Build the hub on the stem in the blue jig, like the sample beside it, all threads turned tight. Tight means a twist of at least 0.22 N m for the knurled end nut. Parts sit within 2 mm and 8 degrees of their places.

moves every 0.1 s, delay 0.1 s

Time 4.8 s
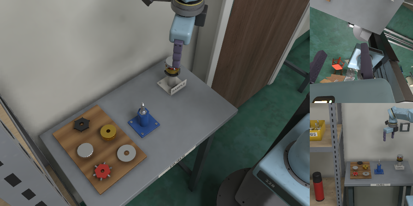C554 R517613381499600503524497597072e591554345

hold
R500502500501497499500
R499505500502492498500
R498509500504485496500
R498513501506479494500
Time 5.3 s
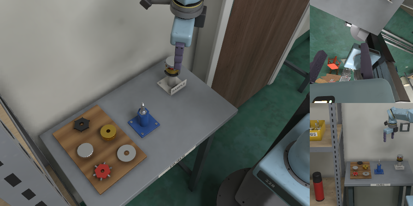C554 R517615381501600505516495599072e591554345

R498515500506475492500
R498515500506473491500
R497516501506472490500
R497516501506473490500
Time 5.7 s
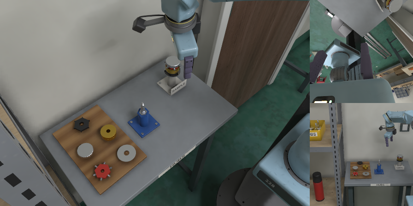C554 R516621382509598516475486596072e587555344

R497514501505473490500
R497513500505473489500
R496513499504473488500
R496513499504473488500
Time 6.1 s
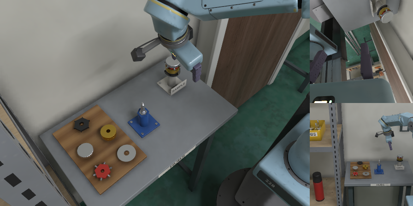C554 R515628382515595529437487576072e582557343

R496513500504474488500
R495513500503474488500
R495512499503474487500
R495511498503474487500
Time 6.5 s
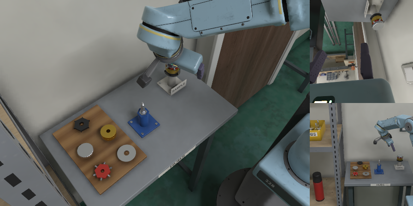C554 R513633382518590540410499544072e578559342

R494511498502474486500
R494511498502474486500
R494511498503475486500e492504500
R494511497503475485500
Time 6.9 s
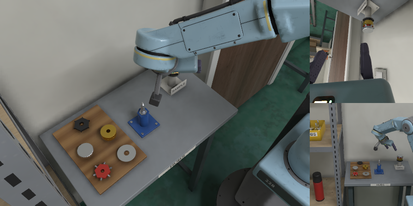C554 R510638381518584551402518505072e574561340

R493510497502475485500
R493511496502475484500
R493511496503475484500
R493511496503475484500
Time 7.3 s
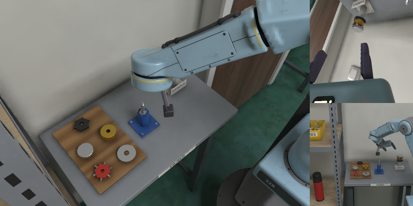C554 R507643379516578561414542470072e570563339

R493510494502476484500
R492510494502476483500
R492511494503476483500
R492511494503476483500
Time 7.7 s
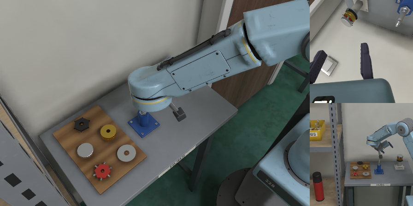C554 R504648377511572569444562444072e567565337

R492511493503477483500
R492511492503477482500
R492511491503477482500
R492511491503476482500
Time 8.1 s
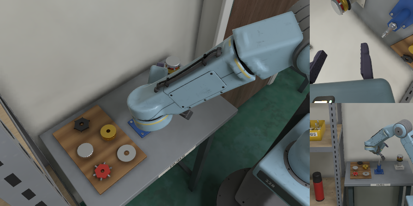C554 R500653374504567574485574434072e563567334

R492511491504477482500e493505498
R492512490504477482500
R492512490504478482500
R492512489505478482500
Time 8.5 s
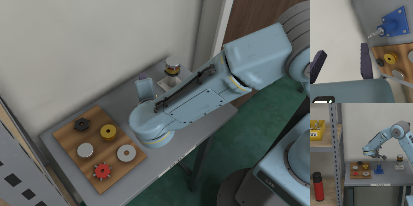C554 R497658370495563578529575441072e560570333

R492513489505477481500
R493512488505478481500
R493512487505478481500
R493514486505478481500
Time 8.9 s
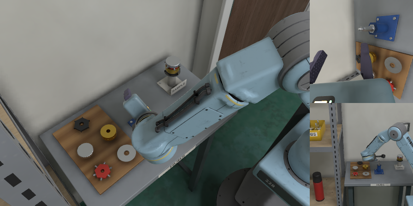C554 R493663364486559579567565464072e557572329

R493514486506478482500
R494513485506478482500
R494514485506477481500
R495514485507478482500
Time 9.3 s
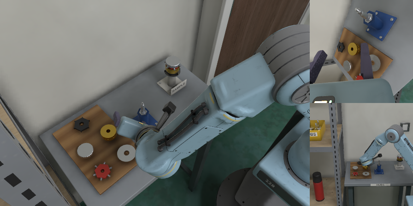C554 R490669358476558578590543496072e554575326

R496514484507478482500
R496514483507478482500
R496513485507480484500e495505496
R497512487506483487500
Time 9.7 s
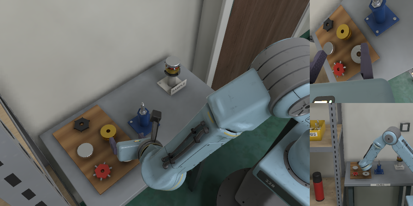C554 R489675351466558574594516531072e552578322

R499509490504487490500
R500506493503492493500
R499503496502495496500
hold
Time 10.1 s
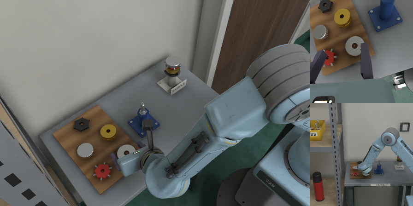C554 R488679347461558572588500547072e550580320

hold
hold
R500501501
R499506504
R498513507
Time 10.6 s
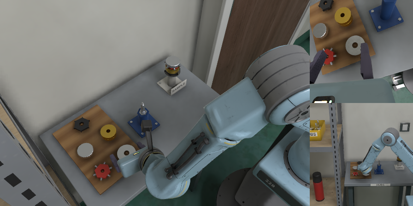C554 R488679347461558571588500548072e550580320

R497520510
R497524512
R496525511
R495522508
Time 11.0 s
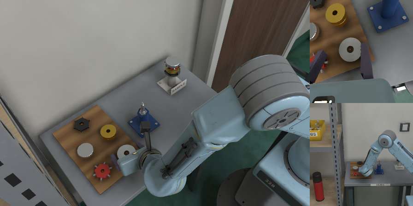C554 R487689352461558571588500548072e545585320

R496516504
R497511502
R498505501
hold
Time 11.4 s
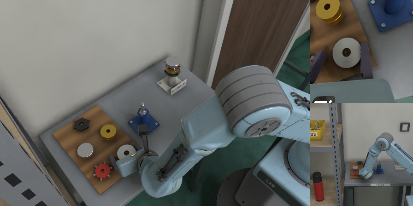C554 R485695353461558571588500548072e540591320

R500500500
R500500499500500500460
R500500499500500500460
R500500500500500500460
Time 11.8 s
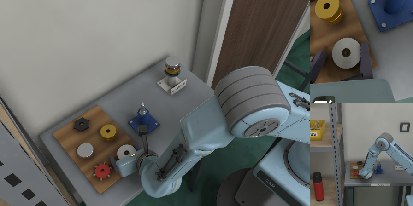C554 R485695353461558571588500548069e540592320

R500500500500500500460
R500500500500500500460
R500500500500500500490
R500500500500500500490
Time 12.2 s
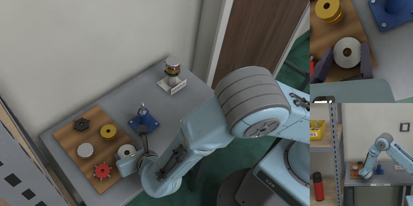C554 R485695353461558571588500548055e540592320

R500500500500500500490
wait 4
R500490501
R501480502
R505472509
R508468518
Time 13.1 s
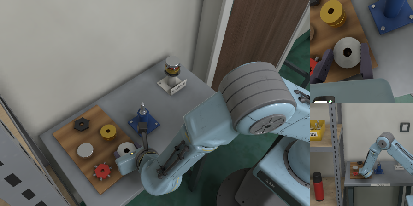C554 R485691354461558571588500548055e542588321

R512464527e524471521
R514464531
R513467529
R511473523
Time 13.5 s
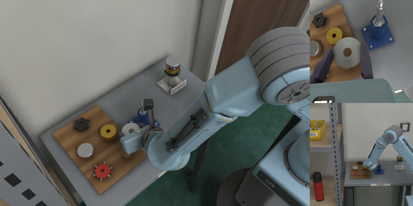C554 R490676364461558571588500548055e552576329

R508482517
R505488512
R502495505
hold
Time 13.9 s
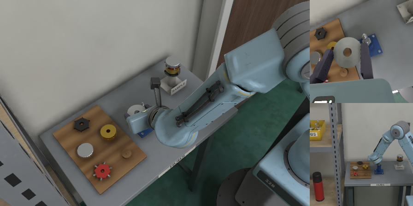C554 R493667372461558571588500548055e560570333

hold
R502499507
R505499514
R506499520
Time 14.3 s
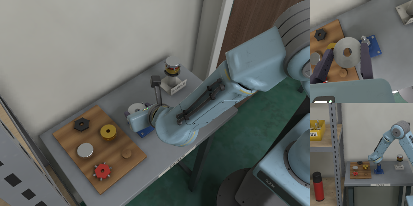C554 R494667374461558571588500548055e560570334

R507500521
R506503517
R503506510
R501511504
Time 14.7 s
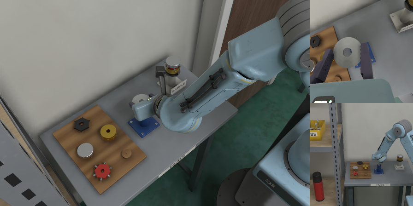C554 R497667382461558571588500548055e561569337

R500515501
R500518500
R500519500
R500518500
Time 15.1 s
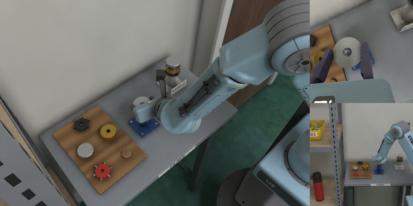C554 R497673383461558571588500548055e556572338

R500516499
R500513499
R500509500
hold
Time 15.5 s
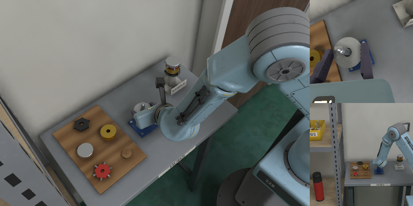C554 R497680383461558571588500548055e551577338

hold
hold
R500500500500500500517
hold
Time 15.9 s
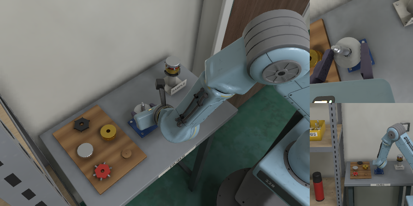C554 R497681383461558571588500548055e550577338

hold
hold
hold
hold
R504497497
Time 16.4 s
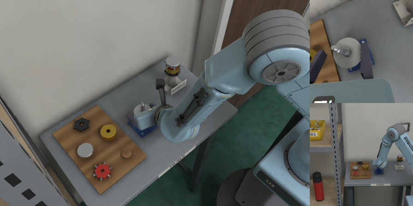C554 R497681383461558571588500548072e550577338

R509494493
R509491486
R505490481500501500500
R496491481500504500500e505496492
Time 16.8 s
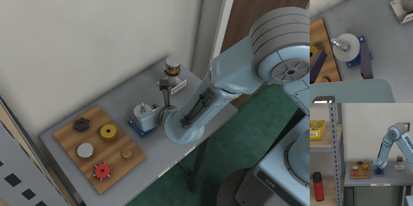C554 R500679380461558571588500548072e553575336

R486494484500505500488
R473498487500507499500
R463501488500509499500
R456503491499510500500
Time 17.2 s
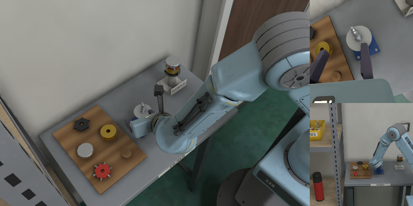C554 R494676373466558574591500541061e552576332

R454504493499510500500
R453505495500510500500
R453506496500510500500
R454507498500510500500
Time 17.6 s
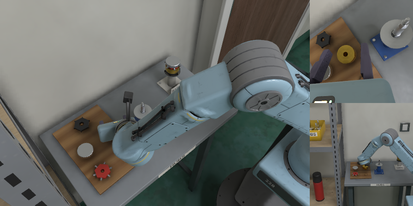C554 R474678369479559578596500527060e541588330

R457507499500509500500
R464507500500507501500
R471505501500506501500
R479503501500504501500
